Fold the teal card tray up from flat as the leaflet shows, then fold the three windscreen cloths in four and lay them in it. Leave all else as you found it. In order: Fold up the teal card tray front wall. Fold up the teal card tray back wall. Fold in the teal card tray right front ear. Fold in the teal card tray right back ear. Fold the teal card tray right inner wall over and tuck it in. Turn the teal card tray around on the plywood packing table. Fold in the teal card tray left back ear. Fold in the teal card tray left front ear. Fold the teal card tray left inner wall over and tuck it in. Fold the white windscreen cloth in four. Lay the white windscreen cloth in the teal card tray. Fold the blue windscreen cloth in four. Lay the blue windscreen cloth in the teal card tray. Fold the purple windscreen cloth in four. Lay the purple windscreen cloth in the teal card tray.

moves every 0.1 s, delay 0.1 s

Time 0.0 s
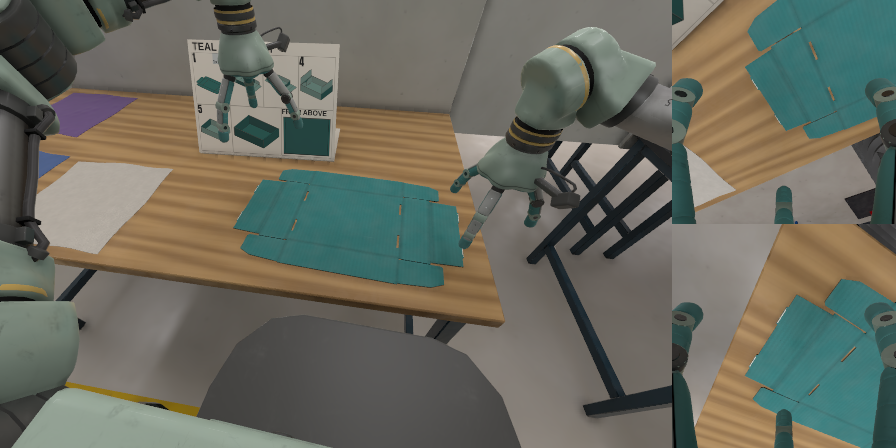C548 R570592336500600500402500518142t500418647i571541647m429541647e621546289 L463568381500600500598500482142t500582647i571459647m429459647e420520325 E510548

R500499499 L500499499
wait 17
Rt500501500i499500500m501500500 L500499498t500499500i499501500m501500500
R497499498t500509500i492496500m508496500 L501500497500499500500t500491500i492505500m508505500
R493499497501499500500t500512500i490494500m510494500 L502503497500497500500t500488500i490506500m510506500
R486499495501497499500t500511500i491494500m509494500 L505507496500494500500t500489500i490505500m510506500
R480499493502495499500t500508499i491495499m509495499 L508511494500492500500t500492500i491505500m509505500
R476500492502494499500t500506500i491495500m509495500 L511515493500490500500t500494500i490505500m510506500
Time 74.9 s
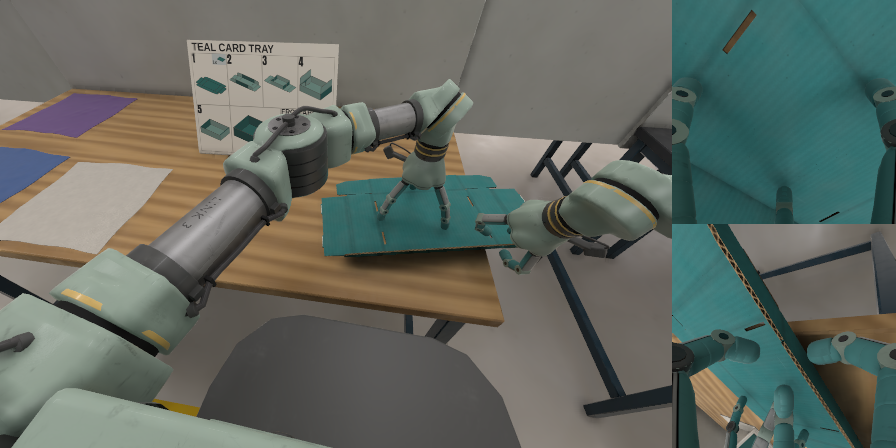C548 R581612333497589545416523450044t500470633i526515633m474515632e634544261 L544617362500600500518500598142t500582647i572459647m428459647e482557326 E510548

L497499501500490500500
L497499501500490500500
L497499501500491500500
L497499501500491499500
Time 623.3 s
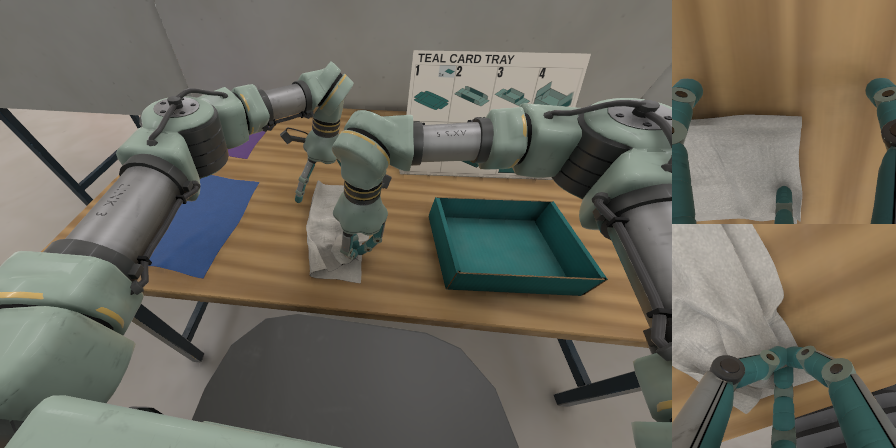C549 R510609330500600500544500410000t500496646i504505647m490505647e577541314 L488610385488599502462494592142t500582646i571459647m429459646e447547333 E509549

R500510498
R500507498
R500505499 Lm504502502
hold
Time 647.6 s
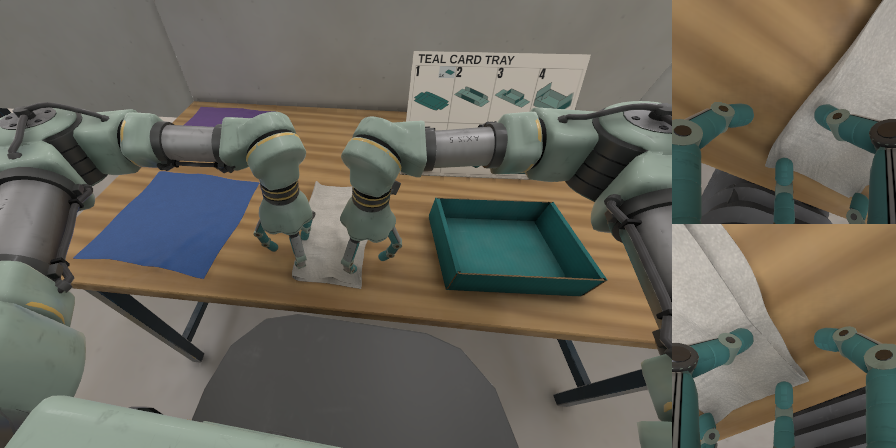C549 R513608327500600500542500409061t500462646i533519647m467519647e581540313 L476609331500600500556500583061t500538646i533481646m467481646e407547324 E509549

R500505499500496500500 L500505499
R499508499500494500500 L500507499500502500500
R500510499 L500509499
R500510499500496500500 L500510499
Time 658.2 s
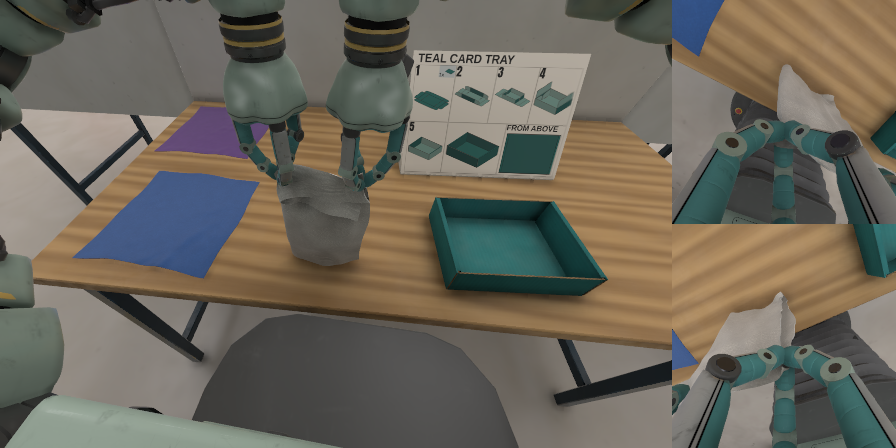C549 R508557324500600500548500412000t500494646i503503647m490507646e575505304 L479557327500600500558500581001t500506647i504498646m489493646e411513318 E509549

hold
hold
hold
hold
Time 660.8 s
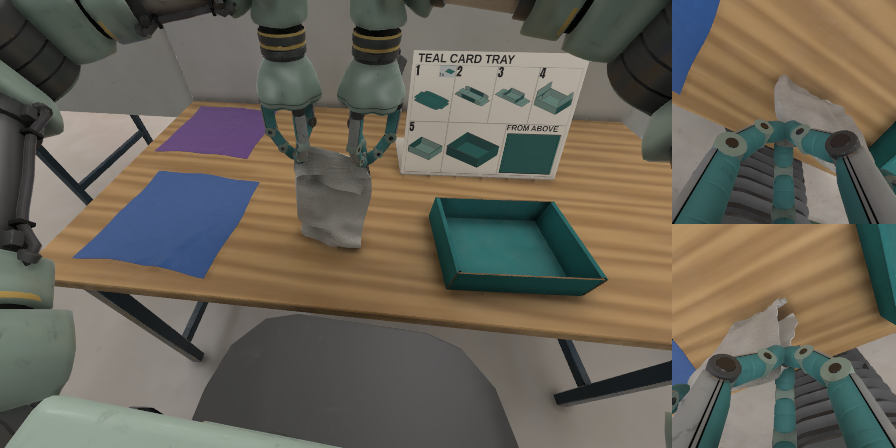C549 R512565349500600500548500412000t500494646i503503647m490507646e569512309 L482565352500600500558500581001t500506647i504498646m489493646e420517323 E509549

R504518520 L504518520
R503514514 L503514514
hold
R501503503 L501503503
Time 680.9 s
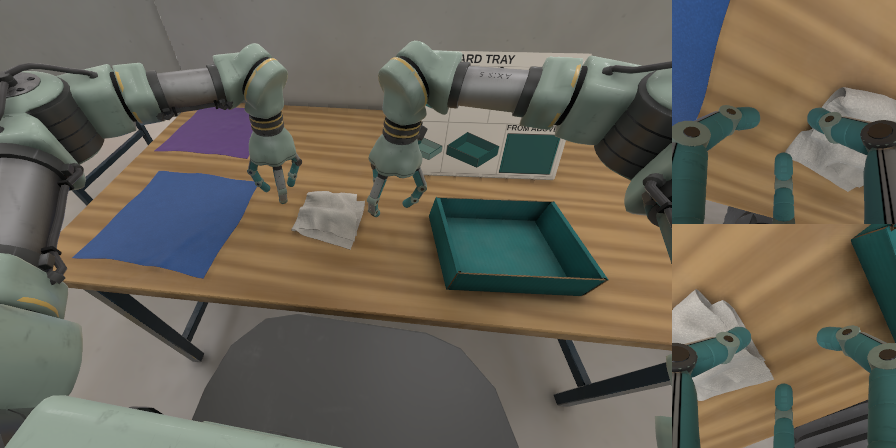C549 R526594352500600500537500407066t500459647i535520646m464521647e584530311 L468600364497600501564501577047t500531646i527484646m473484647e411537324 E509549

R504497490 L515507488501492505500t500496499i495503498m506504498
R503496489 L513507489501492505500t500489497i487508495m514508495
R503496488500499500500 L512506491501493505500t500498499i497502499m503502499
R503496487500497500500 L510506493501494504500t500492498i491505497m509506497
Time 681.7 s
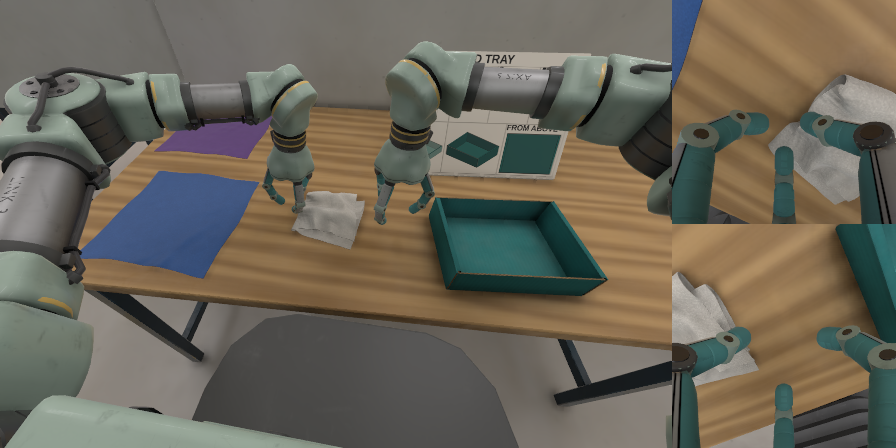C549 R528593345500600501543500410066t500459647i535520646m464521647e588529308 L474604360490599501555505583035t500526646i522487646m478488646e417539327 E509549

R503496480500488500500 L506504496
R503496480499488500500 L506504496
R502496479499489500500 L505504497
R502496479500490500500 L504503497
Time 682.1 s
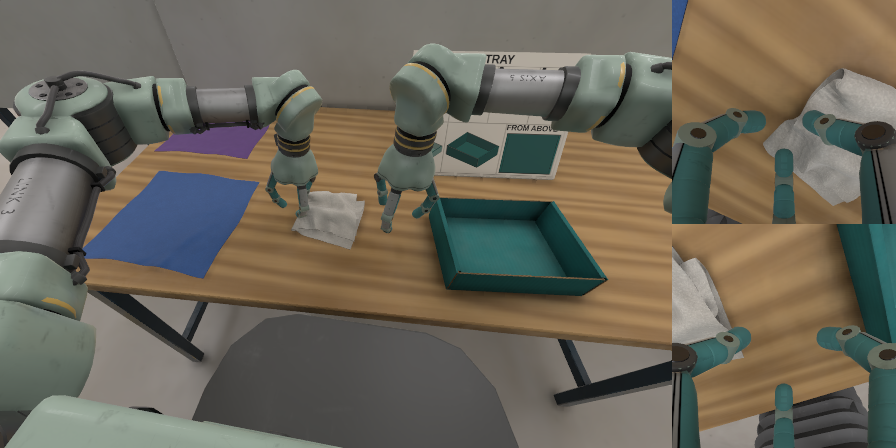C549 R529592339500600500554500416066t500459647i535520646m464521647e591527307 L476606359490599501555505583037t500527646i523486646m477487646e419540328 E509549

R502497482500492500500 L502502498
R502497486500493500500
R501498491
hold
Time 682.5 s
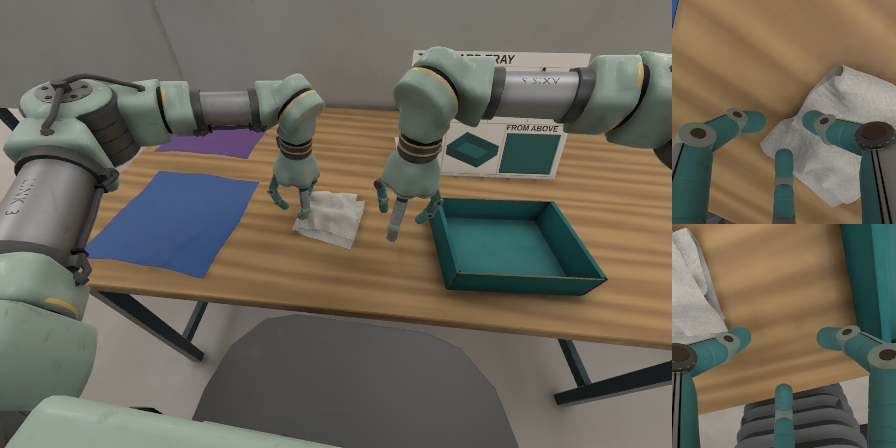C549 R529591335500600500560500420066t500459647i535520646m464521647e593527306 L476607359490599501555505583037t500527646i523486646m477487646e419540328 E509549

L500499499
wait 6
L500500498
L501502498500501500500
L502505498500503500500
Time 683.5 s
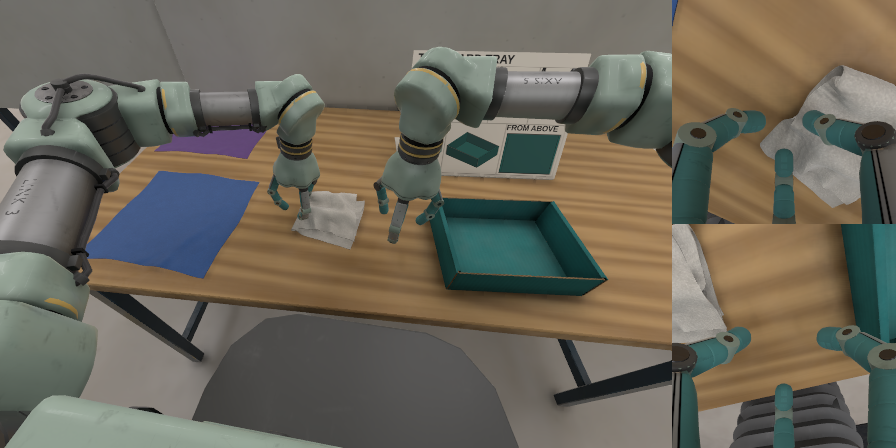C549 R529591334500600500561500421066t500459647i535520646m464521647e593527306 L476607359490599501555505583037t500527646i523486646m477487646e419540328 E509549

L503508498500504500500
L503510498500504500500
L502510499500503500500
L501509499
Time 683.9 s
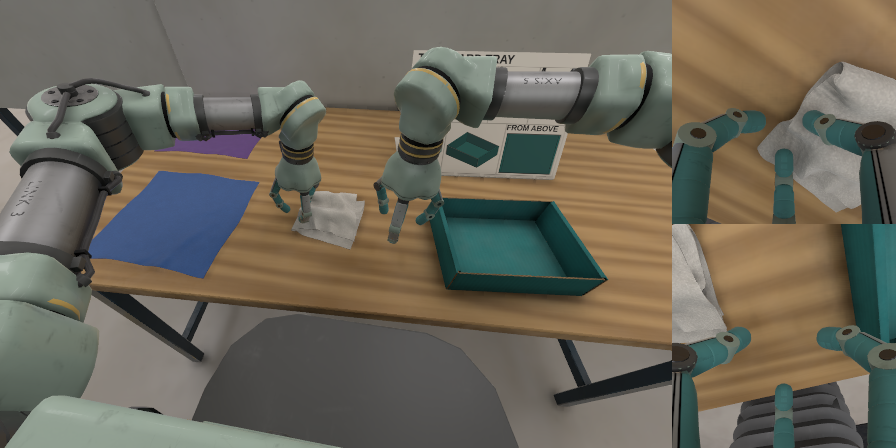C549 R529591334500600500561500421066t500459647i535520646m464521647e593527306 L477610359490599501558505581037t500527646i523486646m477487646e419542328 E509549

L500507499
L500505499500501500500
hold
hold
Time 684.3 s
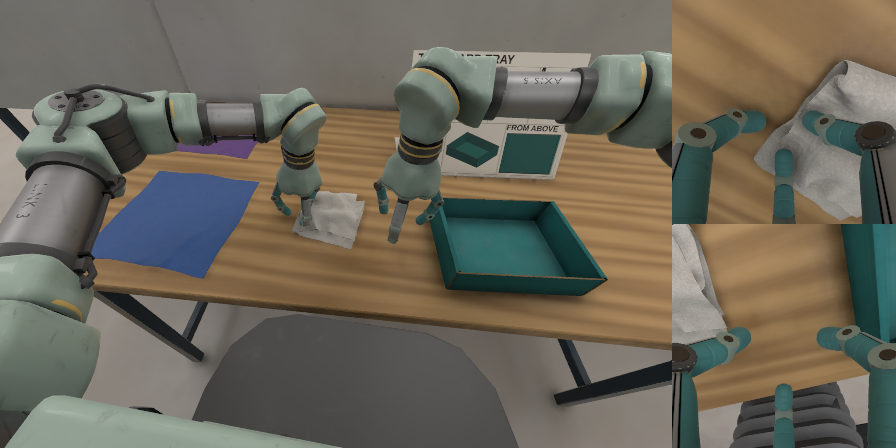C549 R529591334500600500561500421066t500459647i535520646m464521647e593527306 L477612359490599502559505580037t500527646i523486646m477487646e420543328 E509549

hold
Lm499499501
hold
L499501497
L499501494500499501500t500501501m498500501
L498501488
L497501482500498501500
L496501477500498500500m497498501
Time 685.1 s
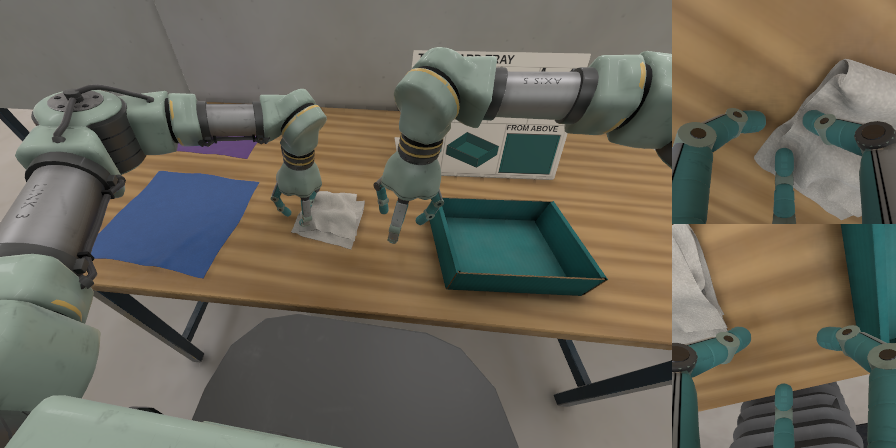C549 R529592335500600500561500421066t500459647i535520646m464521647e593527306 L477612358490599502559505581037t500528647i523486646m478488646e419543328 E509549

L495501474499497500500
L495501473t500499500m497497501
L495501473499497500500
L496501473
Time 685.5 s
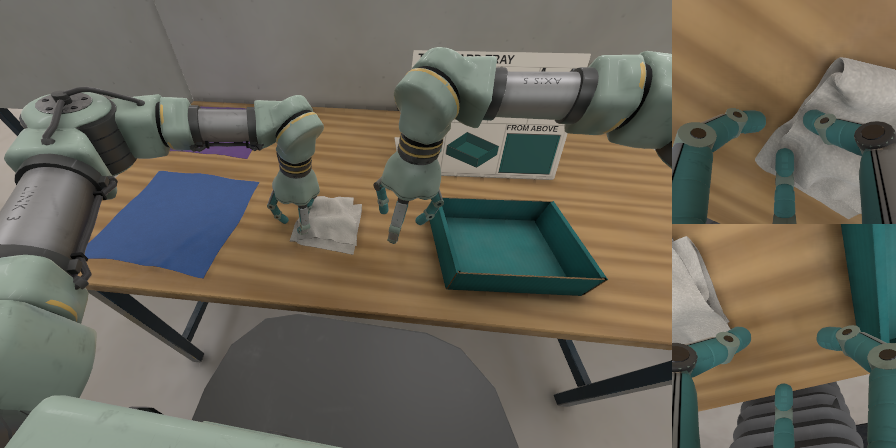C549 R529591335500600500561500421066t500459647i535520646m464521647e593527306 L476612351490599502557504582038t500527647i523486646m477487646e415544327 E509549

L496501473499497501500
L496501472m497497501e494508498
L496501472499497501500
L496501473
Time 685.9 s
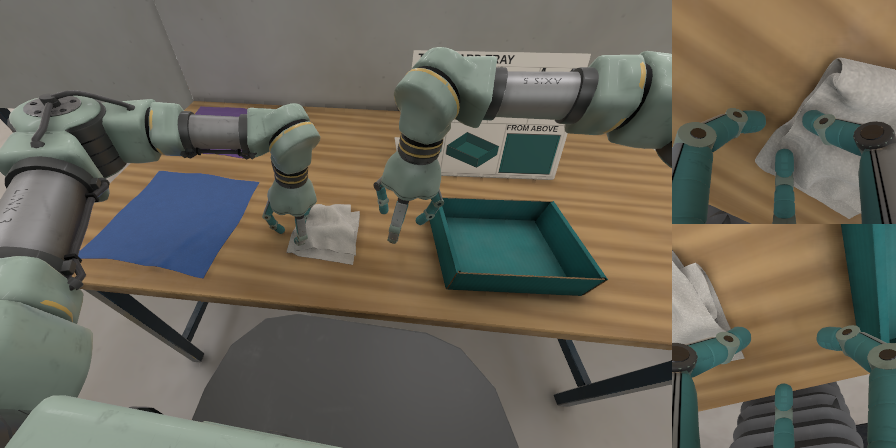C549 R529592335500600500561500421066t500459647i535520646m464521647e593527306 L475612343490599501555505584038t500527647i523486646m476487647e413545326 E509549

L496501474500497500500
L496501478
L497501483
L498501489m498497501
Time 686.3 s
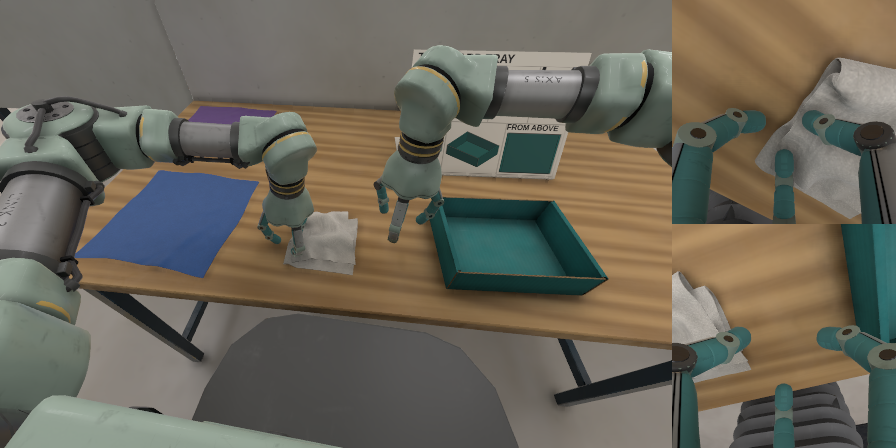C549 R529591335500600500561500421066t500459647i535520646m464521647e593526306 L474611337490599501552504585038t500527647i523486646m476487647e410546325 E509549

L499501493
hold
hold
Lm498498501
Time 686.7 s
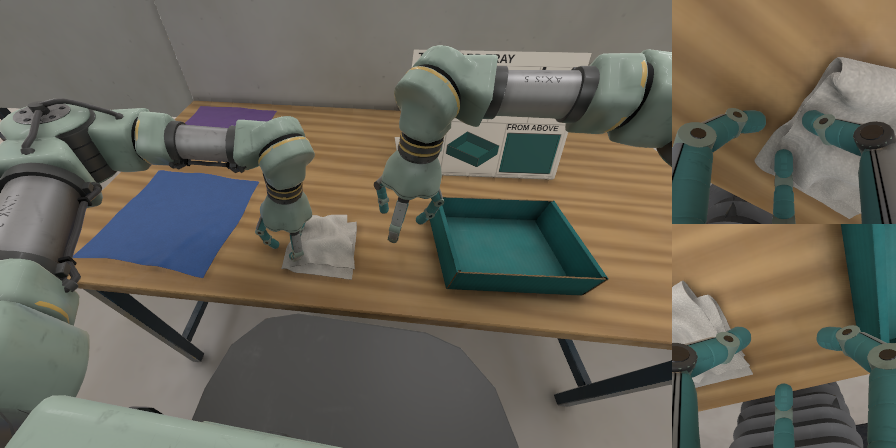C549 R529591335500600500561500421066t500459647i535520646m464521647e593526306 L473611335490599501552504585038t500527647i523486646m477486647e410546325 E509549

hold
Lt500496500i498501501m501500501
L500501499t500494499i497502500m504502500
L501501501t500494500i496502500m504503500
L502501502t500495500i496503500m504503500
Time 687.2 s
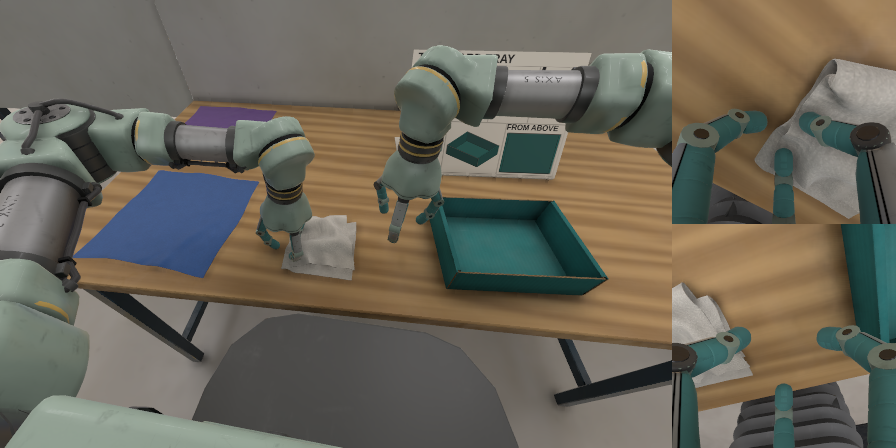C549 R529591335500600500561500421066t500459647i535520646m464521647e593526306 L473611335490599501552505585031t500522646i521488646m479487647e410546325 E509549

L502501503t500496500i496503500m504503500
L502501503t500495500i496503500m504503500
L502501503t500495500i496502500m504503500
L503501503t500495500i496502500m504503500
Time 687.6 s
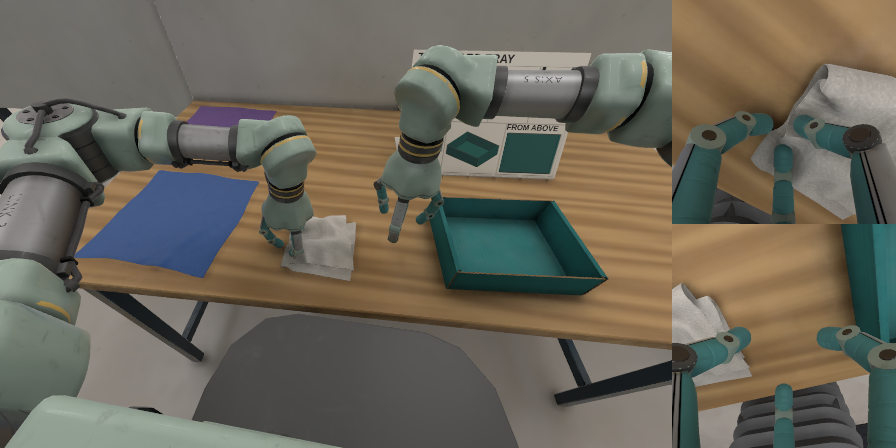C549 R529591335500600500561500421066t500459647i535520646m464521647e593526306 L474611336490599501552505585021t500517647i516491647m483489647e411546326 E509549

L503501503t500495500i496502500m504504500
L503502504t500495500i496503500m504504500
L502502504t500495500i495503500m500503499
L502502504t500494500i495503500
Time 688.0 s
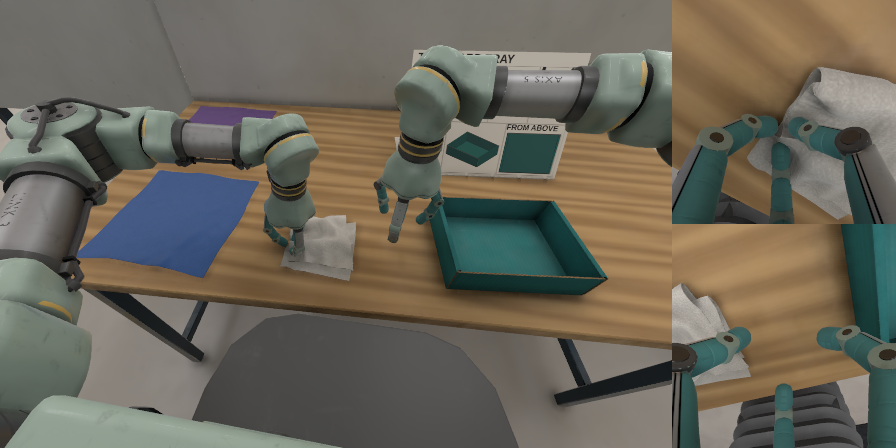C549 R529591335500600500561500421066t500459647i535520646m464521647e593526306 L475611337490599500552505585014t500512647i512493647m485487648e412546326 E509549

L502502504t500494500i495503500
L502502503t500499499i495503499
Lt500498499i497502499
Lt500491496i488507493m510511495
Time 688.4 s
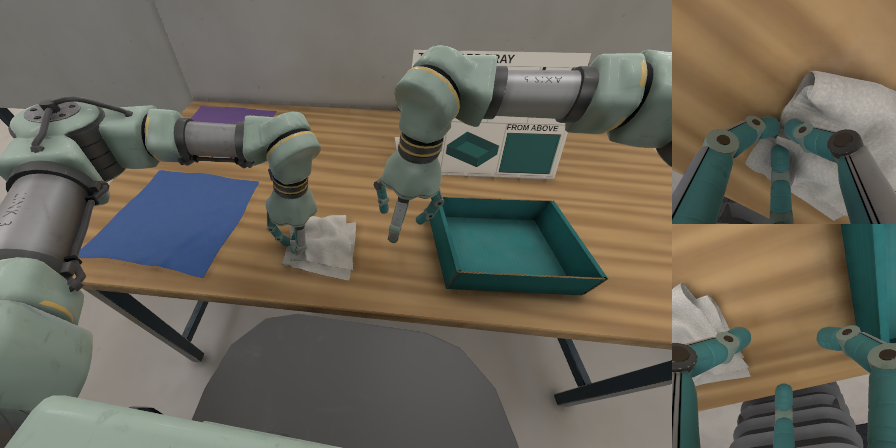C549 R529591335500600500561500421066t500459647i535520646m464521647e593526306 L475611338490599500552505585013t500510647i510494648m483486647e413546326 E509549

Lt500483491i480512486m519515489
Lt500479487i475516480m525519483
Lt500482489i478514483m522516485
Li480514484
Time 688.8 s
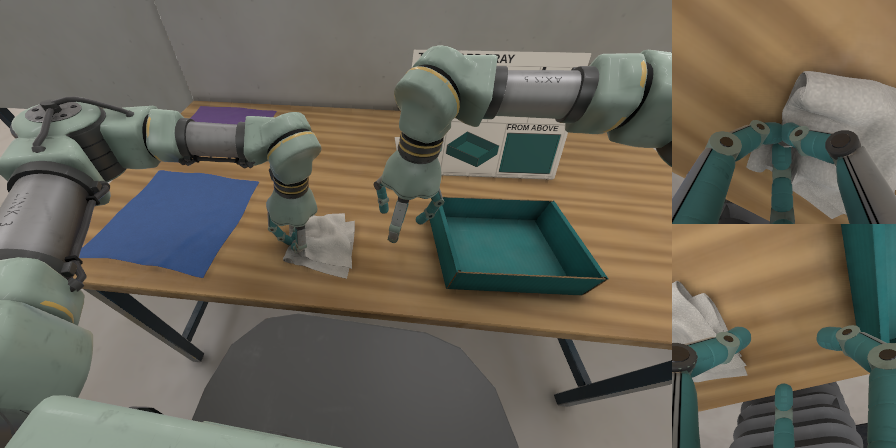C549 R529591335500600500561500421066t500459647i535520646m464521647e593526306 L476612339490599501552505585002t500504645i505495645m488490645e413546326 E509549

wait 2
L500500499
L500498499
L500494499
L500490500m520514486
L500486500
L501484501
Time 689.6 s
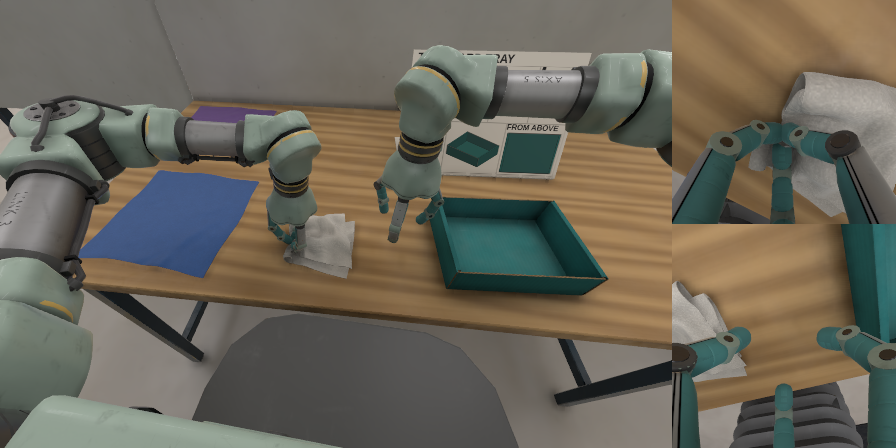C549 R529591335500600500561500421066t500459647i535520646m464521647e593526306 L475610339490599501552505585001t500504645i505495645m488491645e413544326 E509549

L501483502
L501483503
L501482506
L501482508
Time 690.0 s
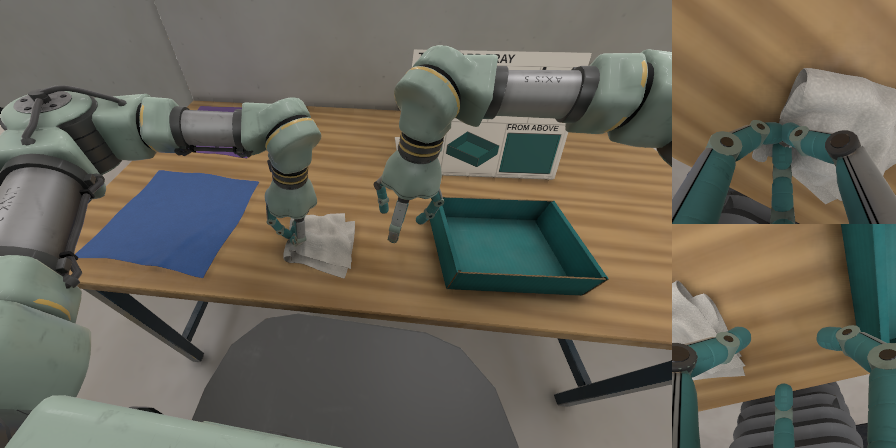C549 R529591335500600500561500421066t500459647i535520646m464521647e593526306 L476606339490599501552505585001t500504645i505495645m488491645e413541326 E509549

L501482510
L501482512
L501483513
L501484514
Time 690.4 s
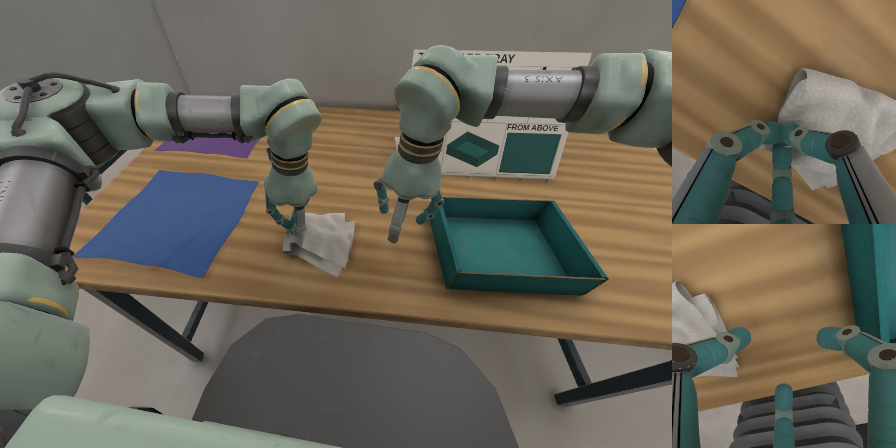C549 R529591335500600500561500421066t500459647i535520646m464521647e593526306 L476601343490599501552505585001t500504645i505495645m488491645e414538326 E509549

L501486512
L501489509
L501493505
hold
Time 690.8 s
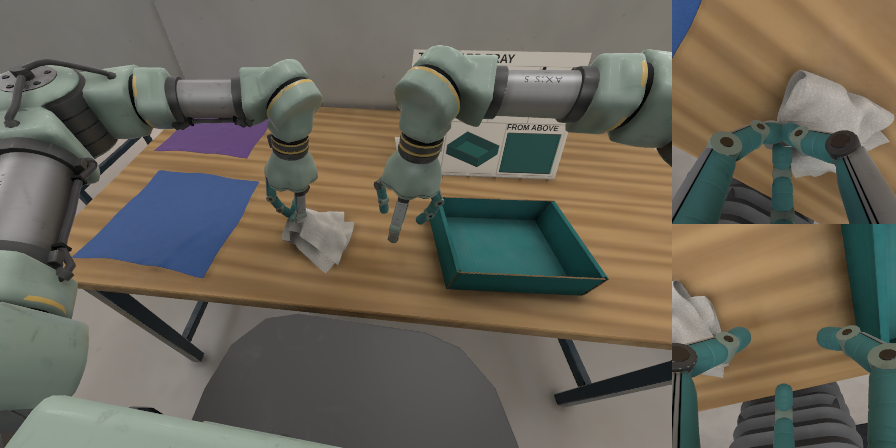C549 R529591335500600500561500421066t500459647i535520646m464521647e593526306 L476597347490599500552505585001t500504645i505495645m488491645e415535326 E509549

hold
hold
hold
Li506499500
hold
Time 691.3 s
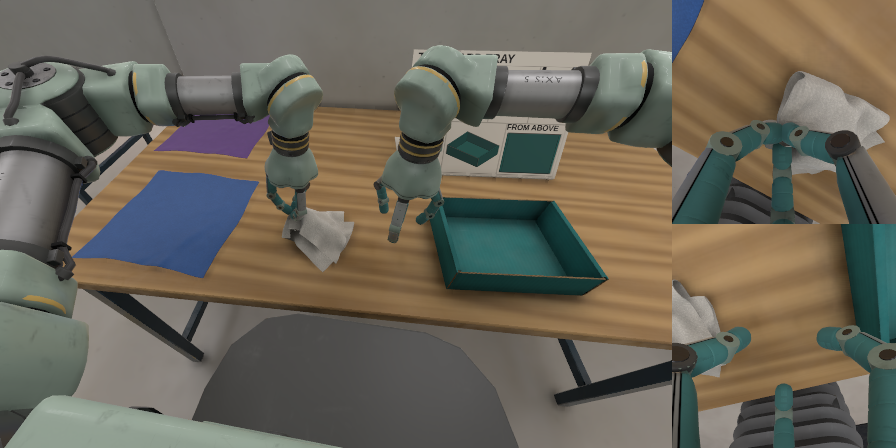C549 R529591335500600500561500421066t500459647i535520646m464521647e593526306 L476597347490599501552505585001t500504645i506495645m489491645e415535326 E509549

Li506498500
Li506498500
Li506498499
Li506498499
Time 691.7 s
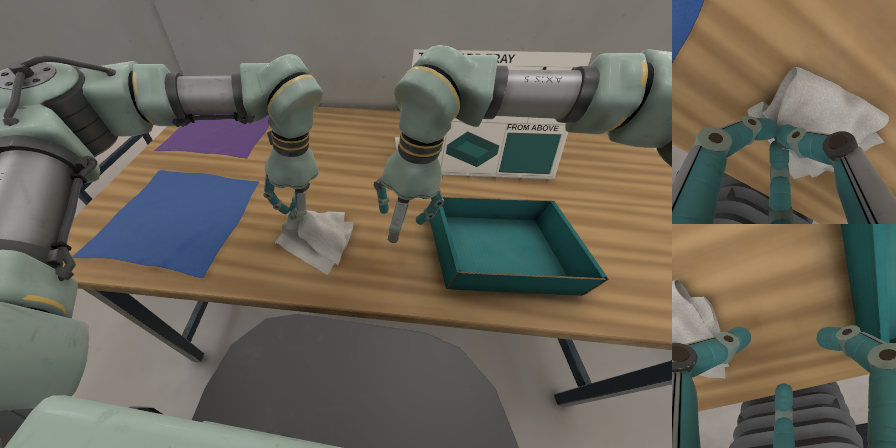C549 R529591335500600500561500421066t500459647i535520646m464521647e593526306 L476597347490599501552505585005t500501644i513492645m490489645e415535326 E509549

Li507497500
Li508496501
Li509495501
Li509495501
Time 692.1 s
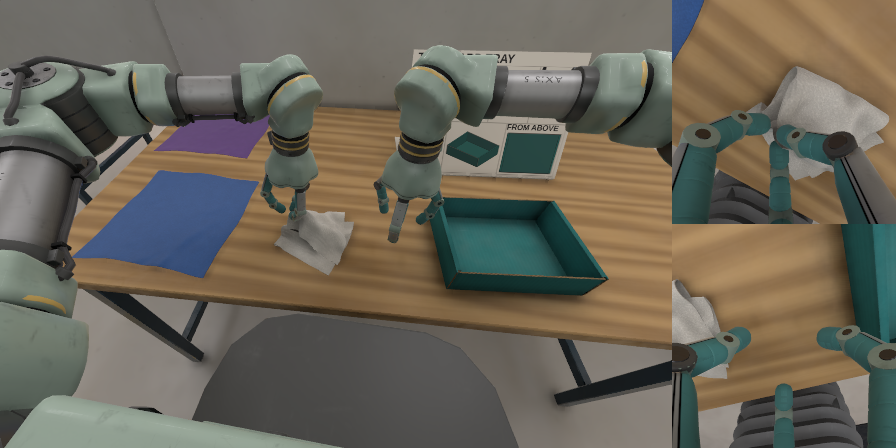C549 R529591335500600500561500421066t500459647i535520646m464521647e593526306 L476597347490599501552505585012t500501644i522488645m490489645e415535326 E509549

Li509495501
hold
hold
hold
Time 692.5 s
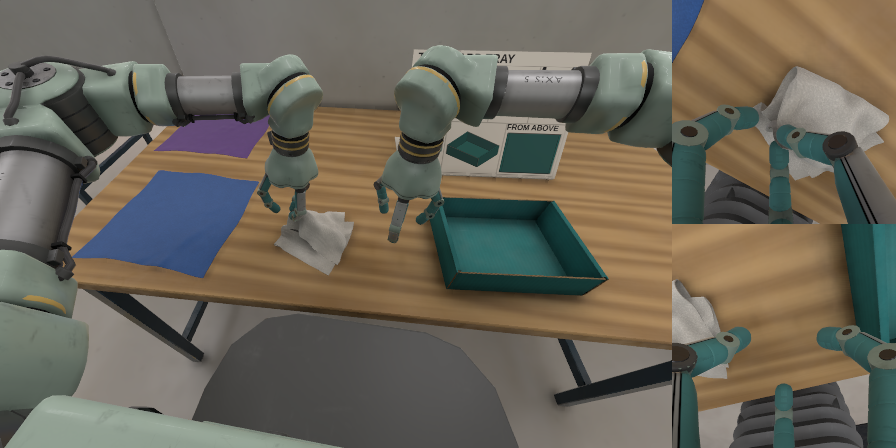C549 R529591335500600500561500421066t500459647i535520646m464521647e593526306 L476597347490599501552505585018t500501644i530483646m490489645e415535326 E509549

L501497501
L502494503
L504490508
L506487512
L508485515
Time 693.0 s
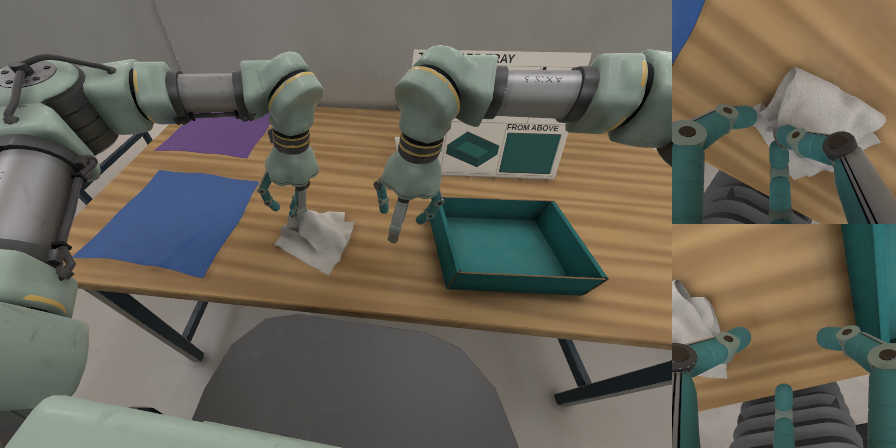C549 R529591335500600500561500421066t500459647i535520646m464521647e593526306 L477595349490599501552505585018t500501644i530483646m490489645e416534326 E509549

L508486517
L508488518
L508491519
L508494520499500500500
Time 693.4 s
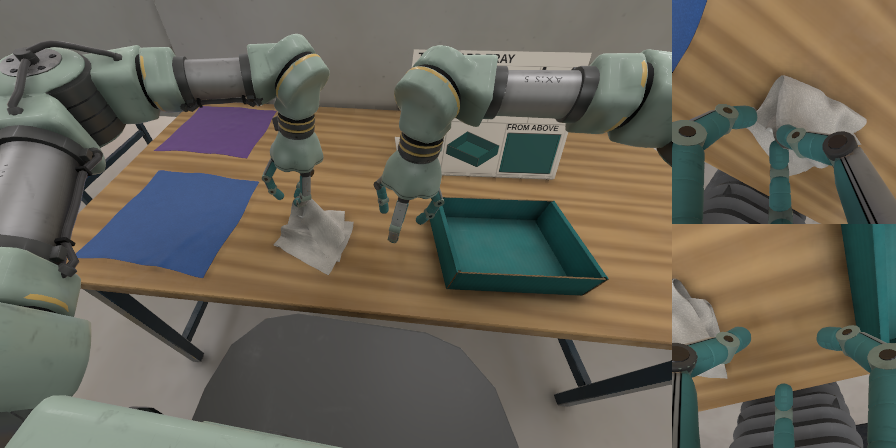C549 R529591335500600500561500421066t500459647i535520646m464521647e593526306 L479591354490599500552505585018t500501644i530483646m490489645e420531327 E509549

L508498521498500500500
L508501522496500501500
L507504522495500501500
L507507522495500501500
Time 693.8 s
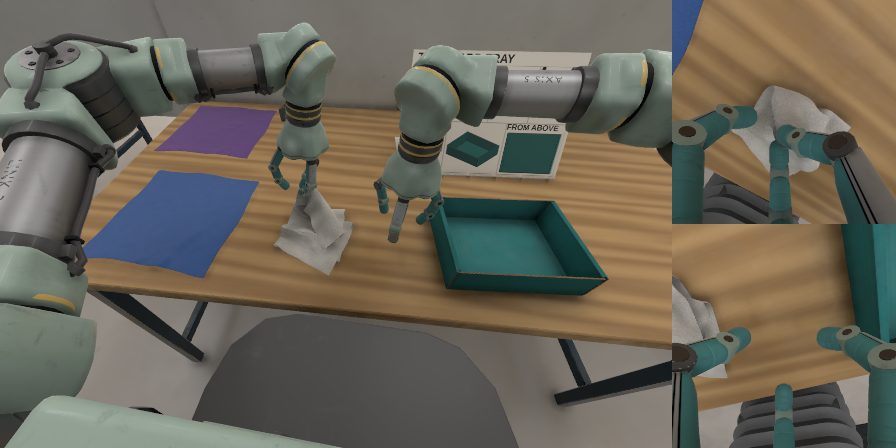C549 R529591335500600500561500421066t500459647i535520646m464521647e593526306 L481591360489599498552508585018t500501644i530483646m490489645e426531329 E509549

L506509522495500501500
L505510521496500501500
L505511519496500500500
L504511517497500500500
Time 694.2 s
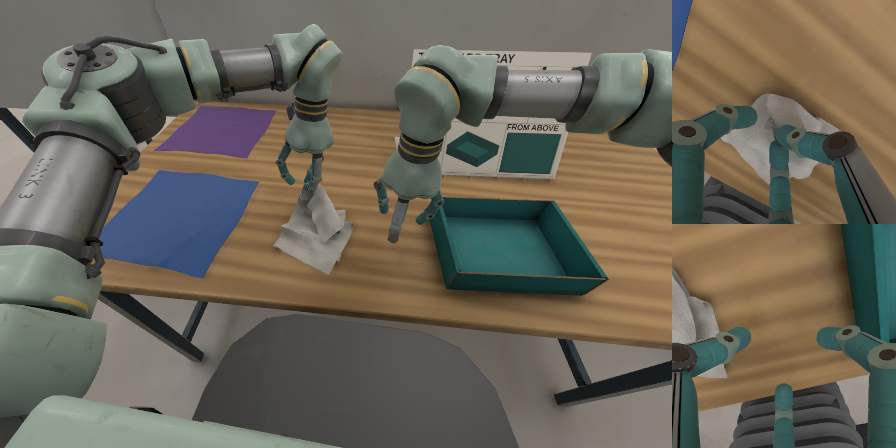C549 R529591334500600500561500421066t500459647i535520646m464521647e593526306 L483594367488599492552513584018t500501644i530483646m490489645e434532330 E509549

L503512515497500500500
L502514514
L502515513498500500500
L502516511
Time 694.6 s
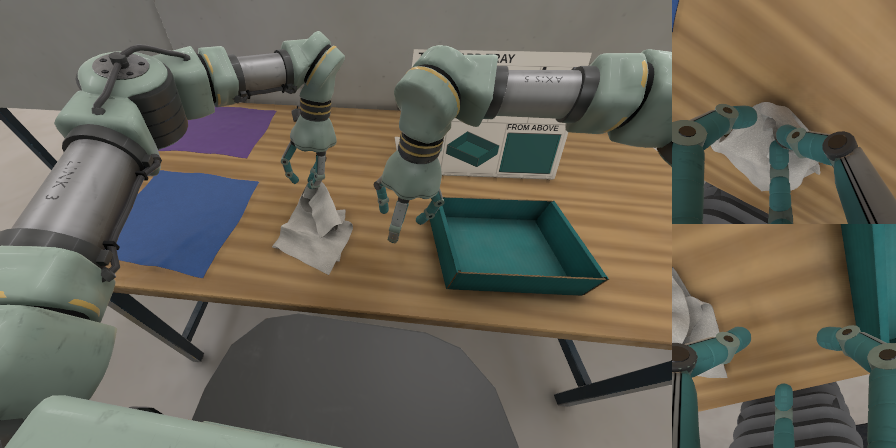C549 R529591334500600500561500421066t500459647i535520646m464521647e593526306 L484598372488599489552516584018t500501644i530483646m490489645e439535331 E509549

L501516509499500501500
L501513506499500501500
L501510504
L500505502499500500500
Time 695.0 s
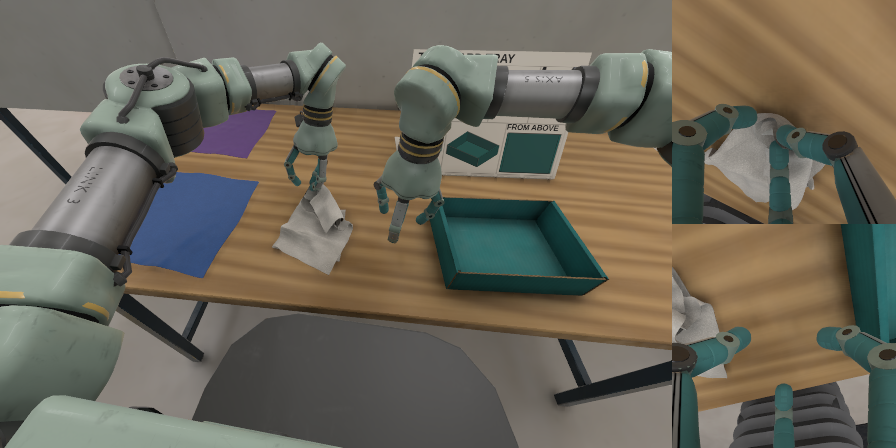C549 R529591334500600500561500421066t500459647i535520646m464521647e593526306 L484603375488598487552517584018t500501644i530483646m490489645e443538332 E509549

hold
hold
L500499498
L500499498
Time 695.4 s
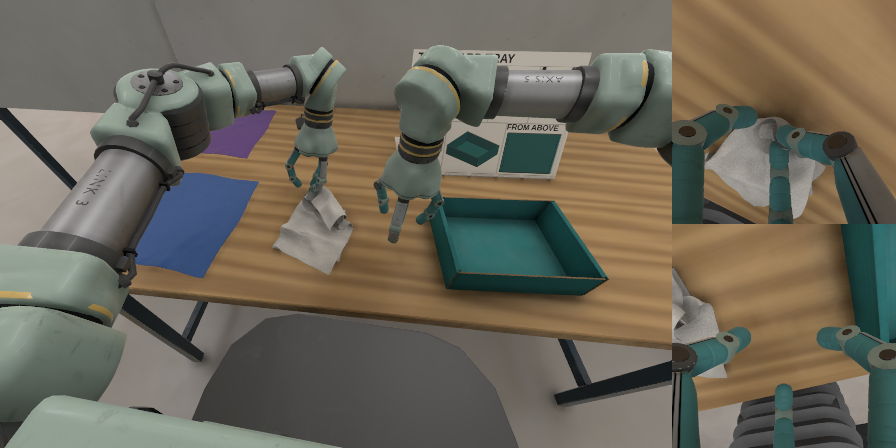C549 R529591334500600500561500421066t500459647i535520646m464521647e593526306 L485604376488598486552518584018t500501644i530483646m490489645e443539332 E509549

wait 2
L498499499
L495499500
L490499502
L486500504
L483500505
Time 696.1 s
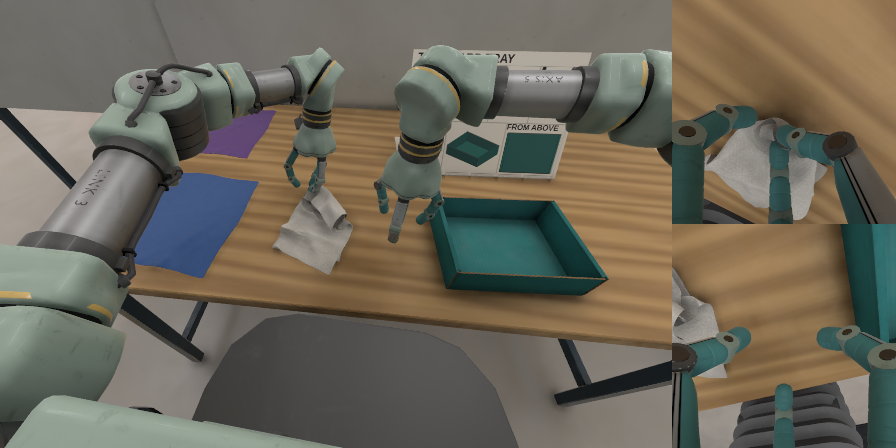C549 R529591334500600500561500421066t500459647i535520646m464521647e593526306 L483604376488598486552518584018t500501644i530483646m490489645e442539332 E509549

L481501505
L480502504
L479503503
L480504501
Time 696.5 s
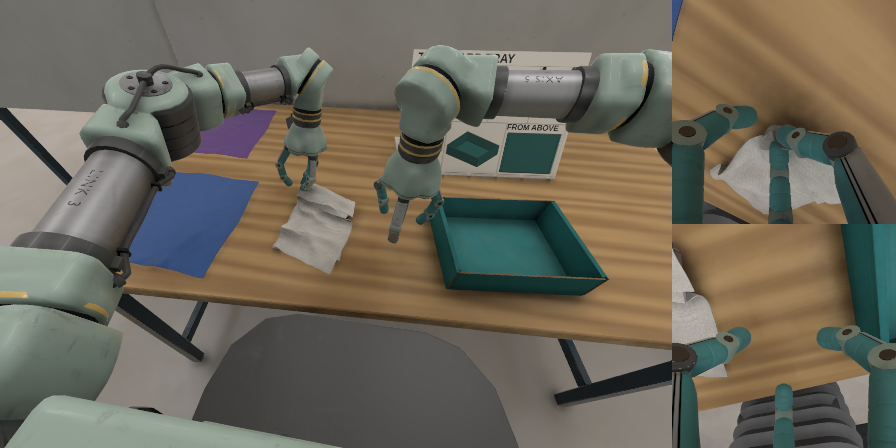C549 R529591334500600500561500421066t500459647i535520646m464521647e593526306 L477605378488598486552518584018t500501644i530483646m490489645e439539332 E509549

L479504501
L481505500
L481505499
L485505498
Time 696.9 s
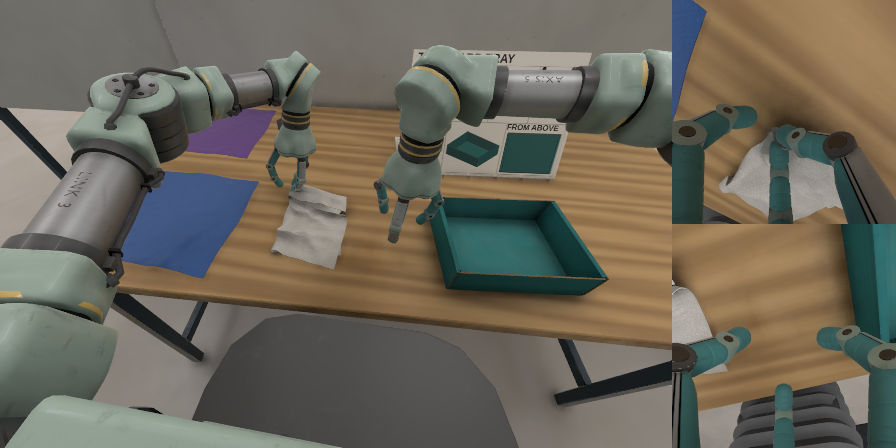C549 R529591334500600500561500421066t500459647i535520646m464521647e593526306 L471607379488598486552518584018t500501644i530483646m490489645e434540331 E509549

L489503498
L493501498
hold
hold
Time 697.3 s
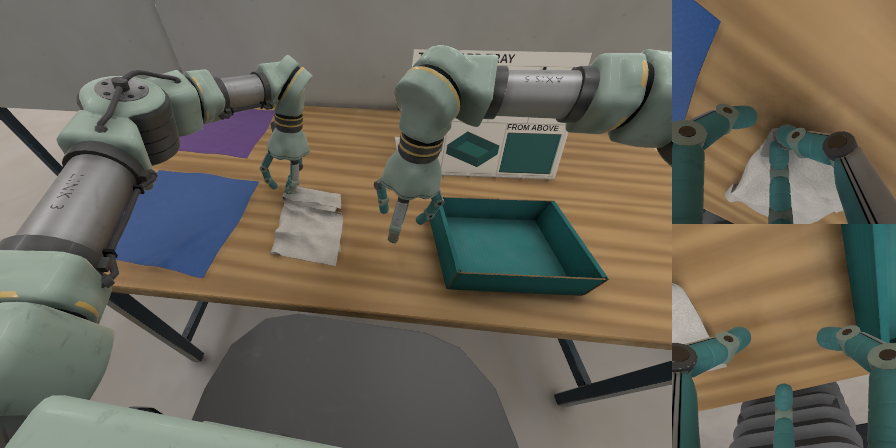C549 R529591334500600500561500421066t500459647i535520646m464521647e593526306 L468608379488598486552518584018t500501644i530483646m490489645e432541331 E509549

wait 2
Lt500521502i491505500m486499502
Lt500537501i499501500m476494501
Lt500547500i507496500m465487500
Lt500539500i517490500m471484500
